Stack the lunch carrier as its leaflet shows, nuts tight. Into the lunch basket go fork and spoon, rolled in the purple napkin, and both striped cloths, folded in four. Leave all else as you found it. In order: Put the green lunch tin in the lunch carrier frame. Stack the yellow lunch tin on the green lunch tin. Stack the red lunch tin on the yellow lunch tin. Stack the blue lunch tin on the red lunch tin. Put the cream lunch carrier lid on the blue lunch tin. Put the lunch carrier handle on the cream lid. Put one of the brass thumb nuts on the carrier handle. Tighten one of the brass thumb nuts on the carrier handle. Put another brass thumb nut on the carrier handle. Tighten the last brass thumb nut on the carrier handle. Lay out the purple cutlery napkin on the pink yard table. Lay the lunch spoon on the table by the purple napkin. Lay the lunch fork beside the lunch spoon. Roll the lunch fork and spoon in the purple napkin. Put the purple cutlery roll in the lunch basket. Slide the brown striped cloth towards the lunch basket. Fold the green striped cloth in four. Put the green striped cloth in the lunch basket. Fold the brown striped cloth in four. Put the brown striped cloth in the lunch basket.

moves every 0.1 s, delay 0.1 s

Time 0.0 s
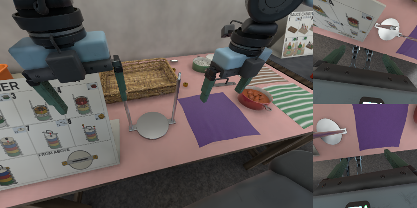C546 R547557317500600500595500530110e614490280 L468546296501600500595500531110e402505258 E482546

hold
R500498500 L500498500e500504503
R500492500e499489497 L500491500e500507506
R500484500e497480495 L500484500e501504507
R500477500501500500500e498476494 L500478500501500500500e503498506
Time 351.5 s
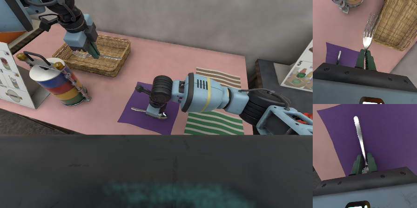C560 R494636316480598507530500595017e580580294 L441581355503598519514481597006e386518288 E500560

hold
R500499500
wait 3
R501496500 L505504497500501500500
R502490499 L512510494500502500500
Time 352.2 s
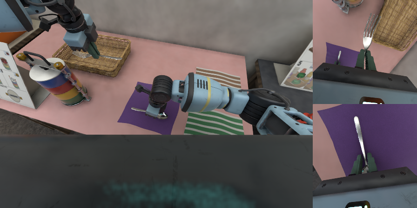C560 R493635316480598507530500595017e580580294 L441581355503598519514481597006e386518288 E500560

R504485498 L518515490500503500500
R507484496500500500503 L522519488500504500500
R511485494499500499500 L525521486500505500500
R515487491499500498505 L527523485500505500500
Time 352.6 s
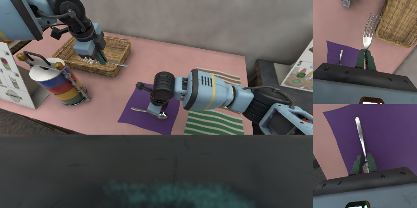C560 R495630315480598507530500595017e582578295 L448588351503598519518481596006e388520290 E500560

R519491488499500497500 L528523485500505500500
R522494486499500497503 L528524484500506500500
R523495485499500497500 L528523484500506500500e514506510
R523495485499500497503 L528522483500504499500e518504511
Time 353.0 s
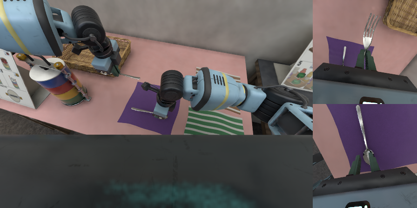C560 R503625310484599505530500595025e588576294 L461598344505598518526481595006e394524295 E500560

R523496485499500497500 L528521483500502499500e518507511
R523496485499500497503 L528520482500501500500
R523496485499500497500 L528520481
R523496485499500497503 L528519481
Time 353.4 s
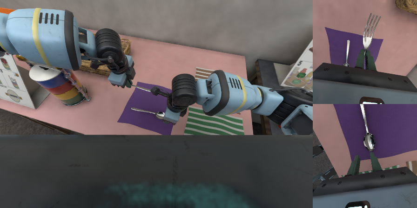C560 R513623304488599504530500595031e597575291 L473607336506598518530481594006e402527300 E500560

R523498484498500497500 L528519481
R523499484498500497503 L527520482
R523501484499500496500 L524523484
R522503484499500495500e514495492 L520526487
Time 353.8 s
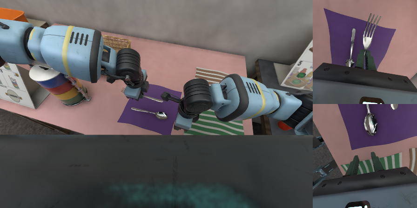C560 R524622297492600502531500595037e605573287 L485616328506598518530481593006e412532304 E500560

R519503485498500496500 L514526492
R516503488499500497503 L509524496
R512503490499500497500 L506521498
R508501493499500498500 L503514499
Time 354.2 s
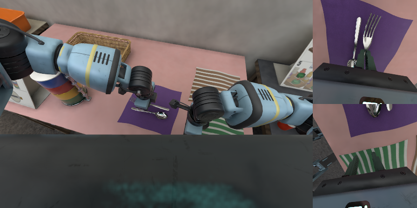C560 R532623290498600501531500595040e610572283 L492628324506598518530481594006e419540306 E500560

R504501497 L501507500
R502501499
L500500500
hold
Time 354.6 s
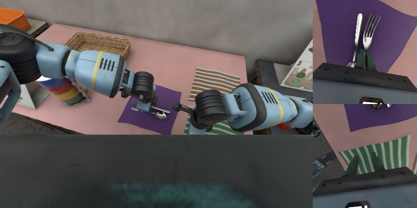C560 R535624288500600500531500595040e612572282 L493632323506598518530481593006e421543307 E500560

L500500500
L499502500
L499505500
L499506501e502500501
L499505501
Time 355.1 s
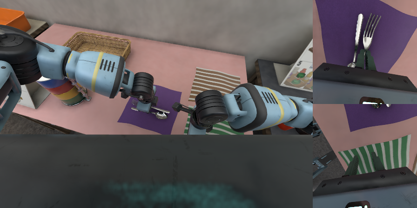C560 R535624288500600500531500595040e612572282 L493633323506598518530481594006e420543307 E500560

L499504501
L499505500
L499506500
hold
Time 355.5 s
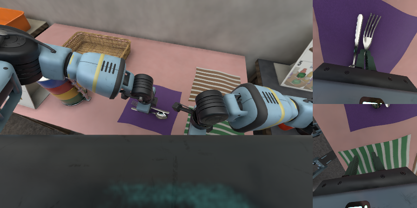C560 R535624288500600500531500595040e612572282 L492635324506598518530481594006e421544307 E500560

L500500500
hold
hold
hold
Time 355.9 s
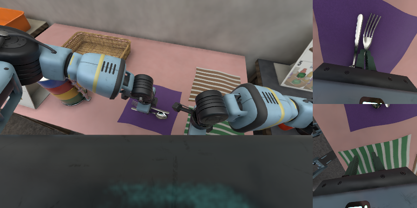C560 R535624288500600500531500595040e612572282 L492635324506598518530481593006e421544307 E500560

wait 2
L500500500500500500510
L500499500
hold
L500499500
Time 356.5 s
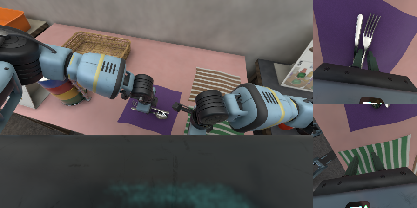C560 R535624288500600500531500595040e612572282 L492635324506598518530481593016e421544306 E500560

hold
hold
hold
R497500501500500500495 L500494499
R493501502500500500493 L499488498
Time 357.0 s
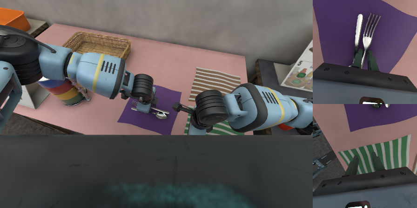C560 R535624288500600500531500595040e612572282 L492634324506598518530481593016e421543307 E500560

R488501503 L497484497
R485502503 L494483496500500500503
R483502504 L487487493497500501500
R482503504 L480493490495500502504
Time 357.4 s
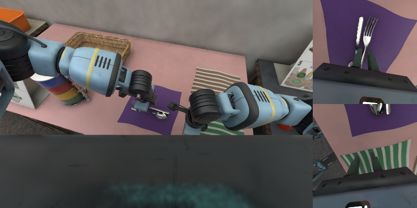C560 R530624289500600500531500595033e607574285 L491628322506598518530481593019e418539306 E500560

R482504504 L475497489494500502500
R482504504500500499497 L472500488494500502503
R482504503 L472501488494500502500
R482505503 L472501488494500502504e480495492
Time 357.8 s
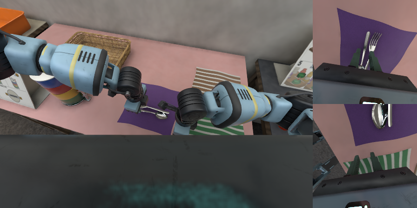C560 R522626291500600500531500595032e599576289 L480626318503599510530489595026e409537304 E500560

R483506504 L472502488494500502500
R484507504 L474504488494500502500
R485508504 L479507489
R488507503 L483509491
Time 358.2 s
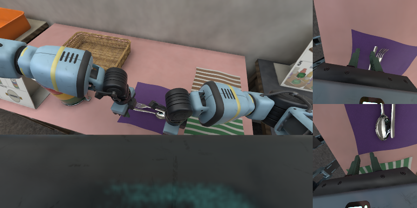C560 R514628293501600500531500595030e591578291 L468627313500600502531498595030e400536300 E500560

R492505502 L488508493
R495504502 L493506496
R497502501 L497504498
R499501501 L499502499
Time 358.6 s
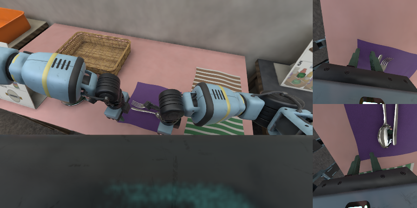C560 R510631294501600500531500595030e587580292 L463631310500600501530499595030e396538298 E500560

hold
hold
R500501500 L500501500
R500503500 L500503501
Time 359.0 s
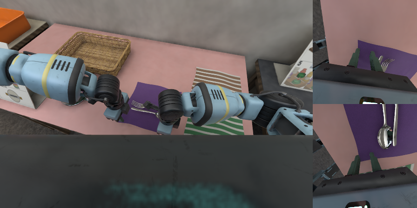C560 R510631294501600500530500595030e587580292 L462631309500600501530499595030e395538297 E500560

R500505500 L500505501
R500507501 L500507500
R500507501 L500507500
R501507500 L500507501
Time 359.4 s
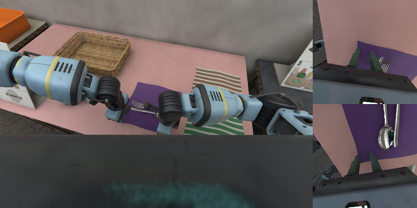C560 R510634295501600500531500595030e587581292 L462634309500600501531499595030e396539298 E500560

R501505500 L500505501
R500503501 L500503501
hold
hold
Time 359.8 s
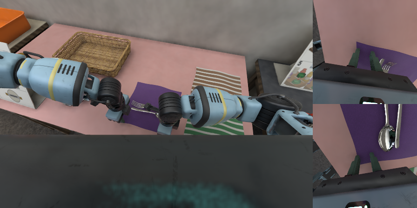C560 R510635295501600500531500595030e587581291 L462635310500600501530499595030e396541298 E500560

hold
R500501500 L500501500
R500502500 L500502500
R500503500 L500503500
R500503500
R500503500 L500503500
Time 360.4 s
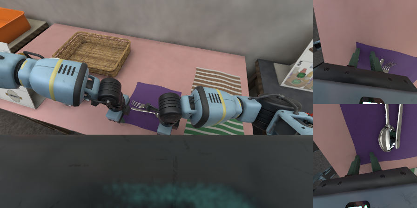C560 R510636295501600500530500595030e587582291 L462636310500600501531499595030e397541298 E500560

R500503500
hold
L500502500
R500503500500500501495 L500502500500500500494
hold
R501503500500500500500
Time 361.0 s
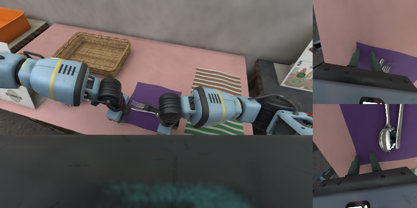C560 R510636295500600500530500595025e587582291 L463636310500600500531500595024e397541298 E500560

hold
R500502500500500500495 L500502500500500500496
hold
R501503500
